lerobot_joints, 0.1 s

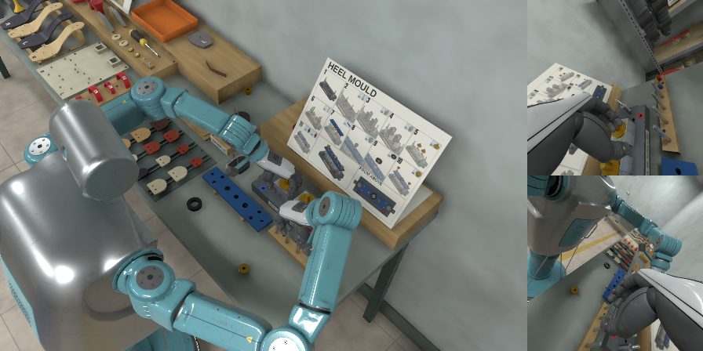R joints 101 71 -56 101 126 -98 -49, 440 -316 223, 0 -1 -100, 0 100 -1, 29, tips 15 24 124, 23 69 126, 7 69 125. L joints 113 0 -88 79 76 -58 34, 549 -161 150, 4 -6 -100, -62 78 -8, 29, tips 15 -25 124, 24 -69 125, 6 -69 125. Torso joints 173. Base. Camera 2 -719 1176, 41 48 -78, 75 -66 -1
{"right_j1.pos": 100.6, "right_j2.pos": 70.7, "right_j3.pos": -55.5, "right_j4.pos": 100.7, "right_j5.pos": 125.7, "right_j6.pos": -98.0, "right_j7.pos": -48.6, "right_grip.pos": 31, "right_thumb_x.pos": 14.6, "right_thumb_y.pos": 24.4, "right_thumb_z.pos": 124.5, "right_index_x.pos": 23.4, "right_index_y.pos": 68.7, "right_index_z.pos": 125.8, "right_middle_x.pos": 6.5, "right_middle_y.pos": 68.9, "right_middle_z.pos": 125.4, "left_j1.pos": 113.1, "left_j2.pos": -0.4, "left_j3.pos": -87.6, "left_j4.pos": 78.9, "left_j5.pos": 76.1, "left_j6.pos": -57.9, "left_j7.pos": 34.0, "left_grip.pos": 30, "left_thumb_x.pos": 15.0, "left_thumb_y.pos": -25.0, "left_thumb_z.pos": 124.5, "left_index_x.pos": 23.9, "left_index_y.pos": -68.9, "left_index_z.pos": 125.4, "left_middle_x.pos": 6.3, "left_middle_y.pos": -68.8, "left_middle_z.pos": 125.2, "t1.pos": 173.0, "forward.pos": 0.0, "left.pos": 0.0, "turn_left.pos": 0.0}

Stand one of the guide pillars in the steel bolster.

{"right_j1.pos": 100.7, "right_j2.pos": 70.7, "right_j3.pos": -55.5, "right_j4.pos": 100.7, "right_j5.pos": 125.7, "right_j6.pos": -98.0, "right_j7.pos": -48.5, "right_grip.pos": 31, "right_thumb_x.pos": 14.7, "right_thumb_y.pos": 24.1, "right_thumb_z.pos": 124.5, "right_index_x.pos": 23.4, "right_index_y.pos": 68.8, "right_index_z.pos": 125.8, "right_middle_x.pos": 6.5, "right_middle_y.pos": 68.6, "right_middle_z.pos": 125.4, "left_j1.pos": 114.4, "left_j2.pos": -4.2, "left_j3.pos": -89.5, "left_j4.pos": 84.4, "left_j5.pos": 68.6, "left_j6.pos": -61.0, "left_j7.pos": 50.4, "left_grip.pos": 30, "left_thumb_x.pos": 14.9, "left_thumb_y.pos": -25.1, "left_thumb_z.pos": 124.5, "left_index_x.pos": 23.7, "left_index_y.pos": -68.4, "left_index_z.pos": 125.3, "left_middle_x.pos": 6.3, "left_middle_y.pos": -68.9, "left_middle_z.pos": 125.2, "t1.pos": 172.9, "forward.pos": 0.1, "left.pos": 0.2, "turn_left.pos": 0.0}
